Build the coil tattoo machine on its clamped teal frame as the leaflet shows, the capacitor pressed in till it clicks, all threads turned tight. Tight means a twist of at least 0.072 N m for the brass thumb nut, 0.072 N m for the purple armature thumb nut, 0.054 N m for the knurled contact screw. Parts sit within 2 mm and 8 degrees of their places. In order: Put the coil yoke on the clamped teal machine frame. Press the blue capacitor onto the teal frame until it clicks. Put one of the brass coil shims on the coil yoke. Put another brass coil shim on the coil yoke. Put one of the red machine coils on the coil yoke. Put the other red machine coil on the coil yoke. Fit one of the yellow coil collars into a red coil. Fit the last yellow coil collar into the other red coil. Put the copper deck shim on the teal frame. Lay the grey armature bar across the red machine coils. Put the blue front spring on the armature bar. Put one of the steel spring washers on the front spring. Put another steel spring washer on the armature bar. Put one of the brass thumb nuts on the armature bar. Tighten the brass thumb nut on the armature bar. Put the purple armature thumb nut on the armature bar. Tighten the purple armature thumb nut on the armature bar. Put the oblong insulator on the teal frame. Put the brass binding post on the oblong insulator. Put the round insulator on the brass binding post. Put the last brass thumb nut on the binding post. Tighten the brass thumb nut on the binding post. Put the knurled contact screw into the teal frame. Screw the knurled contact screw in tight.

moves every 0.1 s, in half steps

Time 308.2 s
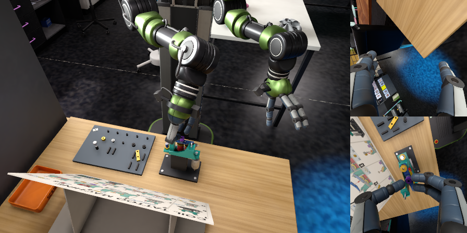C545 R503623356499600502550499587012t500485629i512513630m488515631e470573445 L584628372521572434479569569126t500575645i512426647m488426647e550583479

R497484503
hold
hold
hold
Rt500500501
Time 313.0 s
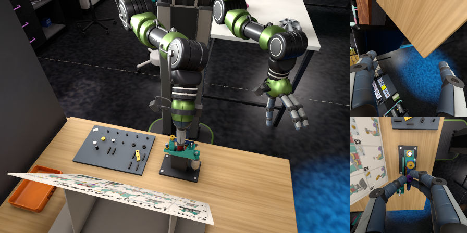C545 R505624354501600504511495599006t500488646i512510647m488511647e467574446 L584628372521572434479569569126t500575645i512426647m488426647e550583479

R499498503500500500500t500501500i500493499m500494500
Rt500500499m500494499
Rt500506498i500495498m500496498
Rt500511495i500492496m500494496
Rt500515493i500489494m500491495
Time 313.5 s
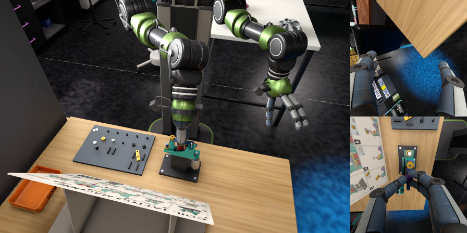C545 R505624354500600505511495599002t500489646i512508647m488507647e467574446 L584628372521572434479569569126t500575645i512426647m488426647e550583479

hold
hold
hold
R499498503500502500500
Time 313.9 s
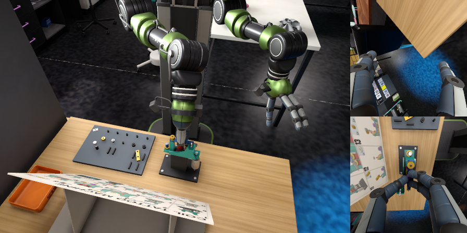C545 R505624354500600505511495599000t500490645i512508647m488506646e467574446 L584628372521572434479569569126t500575645i512426647m488426647e550583479

hold
R497498503500524500500
R498498505500562500500
R496498506499598498500
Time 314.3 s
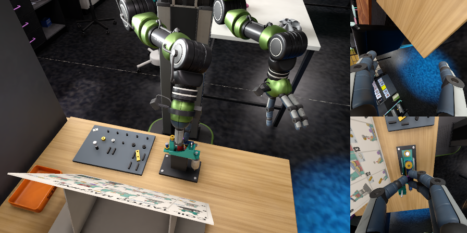C545 R504624354501600505524495597000t500490645i512508647m488506645e468573445 L584628372521572434479569569126t500575645i512426647m488426647e550583479

R496498506500620500500
R496498506500630500500
R498496505500632500500
R498496505498610501500t500507498i500495498m500497499
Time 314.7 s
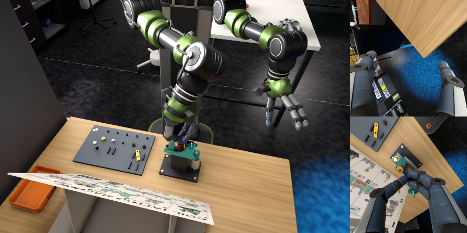C545 R504624354506600502586494550000t500490645i512508647m488505645e473568439 L584628372521572434479569569126t500575645i512426647m488426647e550583479

R498496505499568503500t500499500i500499500m500500501
R500494504t500498500i500501500m500502500
Rt500498500i500502500m500503500
R499494503502478499500t500497499i500504499m500504499
